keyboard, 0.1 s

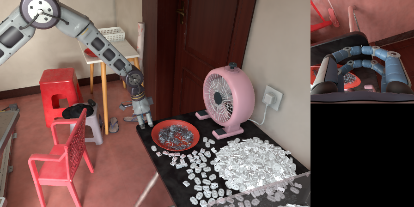R -28 677 871, 24 97 3, -12 0 99, 0, tips 18 -8 130, 18 6 131, -18 6 130, -18 -6 130. Base. Camera 760, 1 54 84, 100 -1 0

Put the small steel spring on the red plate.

> r4
